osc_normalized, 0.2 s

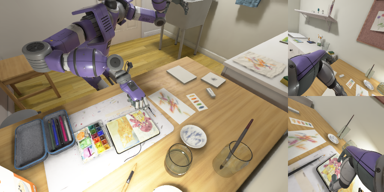R 415 -456 66, 4 -11 -99, 92 -38 8, 28, tips 16 17 107, 16 77 108, 7 43 75, -10 40 66. L 470 55 357, 23 -76 -60, -97 -20 -11, 96, tips 15 12 123, 21 -106 124, 4 -106 125, -13 -107 122. Camera 568 -863 567, -21 68 -70, 95 30 1

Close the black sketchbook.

[0.017, 0.152, -0.054, -0.042, 0.079, 0.357, 0.42, 0.000, 0.000, 0.000, 0.000, 0.000, 0.000, 0.000, 0.000, 0.000, 0.000, 0.000, 0.000, 0.000, 0.000, 0.000, 0.000, 0.000, 0.000, -1.00, 0.000, 0.000, 0.000, 0.000, 0.000, 0.000, 0.000, 0.000, 0.000, 0.000, 0.000, 0.000]
